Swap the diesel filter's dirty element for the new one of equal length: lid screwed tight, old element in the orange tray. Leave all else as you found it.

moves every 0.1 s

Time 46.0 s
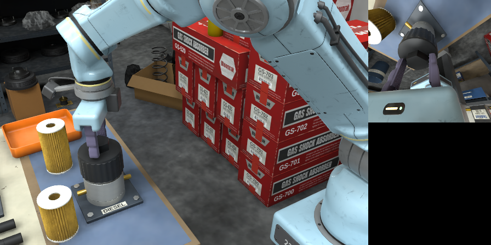C531 R460599401500600500505500600050e517517351

R504500494500527500500
R501501494500515500500
R500501497500506500500
hold
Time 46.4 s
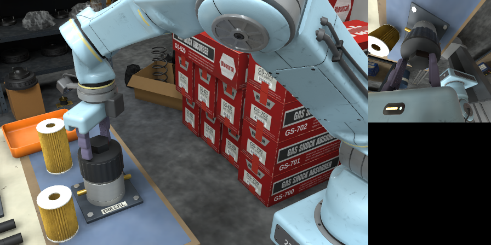C531 R461600399500600500540500592050e516519346

hold
R500500500500499499460
R500500500500500500460
R500500500500500500460
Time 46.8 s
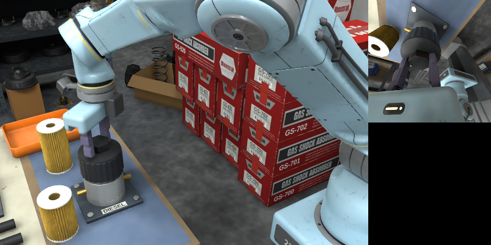C531 R461600399500600500540500592037e516519346

R500499500500500500463
hold
hold
R500499501500498500500
